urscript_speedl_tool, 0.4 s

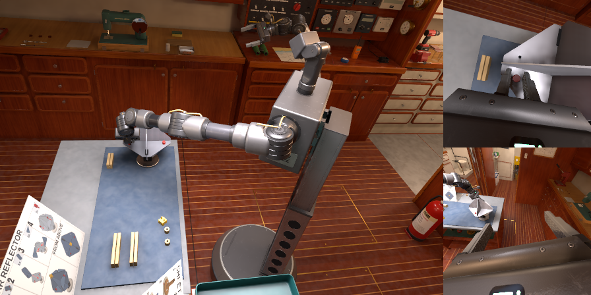R 207 601 1646, -93 35 -12, -24 -34 91, 110. L -337 1027 1197, -8 86 51, 99 0 16, 24. Base. Camera 2018, 8 64 76, 99 -13 0

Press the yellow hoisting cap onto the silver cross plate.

speedl(in_tool([0.000, 0.000, 0.000, 0.00, 0.00, 0.00]), a=5) # right
rq_move(0) # right
speedl(in_tool([0.005, 0.003, -0.086, 0.00, 0.00, 0.00]), a=5) # left
rq_move(198) # left
set_base([0.000, 0.000, 0.000])
